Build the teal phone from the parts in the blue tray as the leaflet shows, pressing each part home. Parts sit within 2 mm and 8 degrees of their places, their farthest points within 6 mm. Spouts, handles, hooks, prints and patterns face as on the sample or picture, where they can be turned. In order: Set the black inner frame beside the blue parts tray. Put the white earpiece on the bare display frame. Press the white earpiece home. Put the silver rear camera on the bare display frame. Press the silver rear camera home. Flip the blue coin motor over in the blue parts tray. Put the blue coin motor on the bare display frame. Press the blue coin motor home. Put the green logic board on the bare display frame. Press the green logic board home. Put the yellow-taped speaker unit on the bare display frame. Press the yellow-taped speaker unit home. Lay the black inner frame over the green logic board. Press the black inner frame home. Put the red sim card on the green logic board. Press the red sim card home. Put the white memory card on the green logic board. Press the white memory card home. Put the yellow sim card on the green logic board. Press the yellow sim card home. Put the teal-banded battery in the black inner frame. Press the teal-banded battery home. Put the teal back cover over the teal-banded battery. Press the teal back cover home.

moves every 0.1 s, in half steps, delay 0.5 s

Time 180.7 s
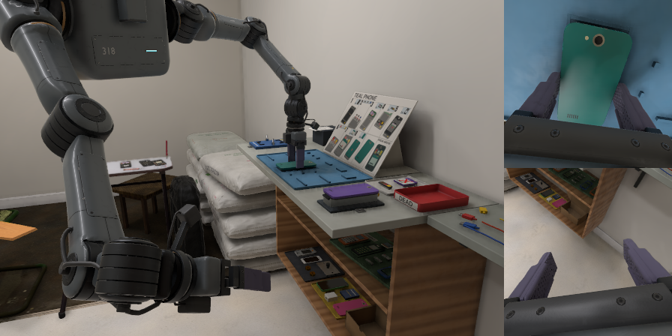C517 R495587380559552561580463454094e423525411 L541597587500600500526500403075e503474623

hold
L500502500500500500510
L500500500500500500505
hold
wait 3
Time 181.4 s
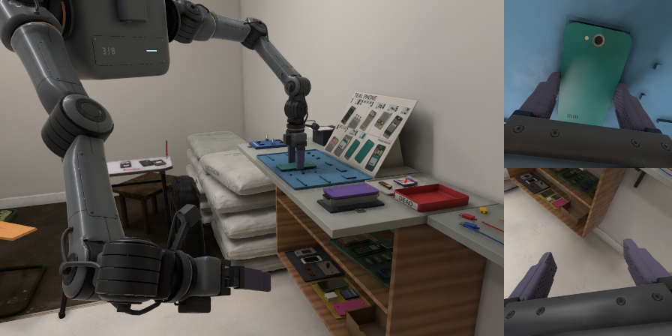C517 R495587380559552561580463454094e423525411 L541597587500600500526500403075e504474623

hold
L500498500
L500488500
L500482500
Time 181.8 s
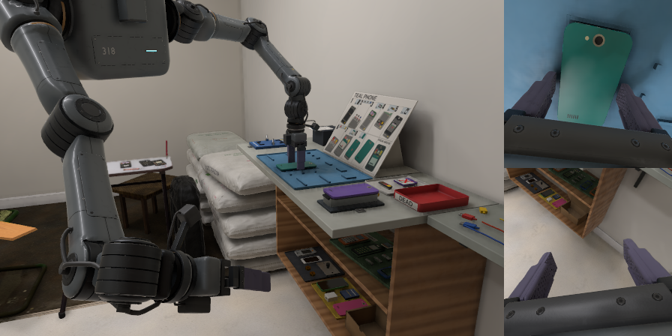C517 R495587380559552561580463454094e423525411 L541597587500600500526500403080e504474623

L499488501
L500496500
hold
hold
L500502500500500500462
